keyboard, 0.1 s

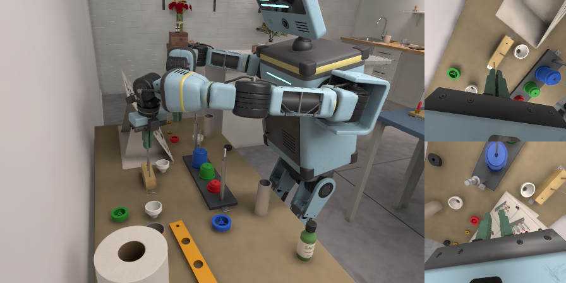R -120 439 1078, 0 100 0, -40 0 -91, 18. L -198 448 861, -10 99 12, 76 0 65, 3. Base. Camera 1513, 2 45 89, 100 -4 0

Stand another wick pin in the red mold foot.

L> d3 r9 x2
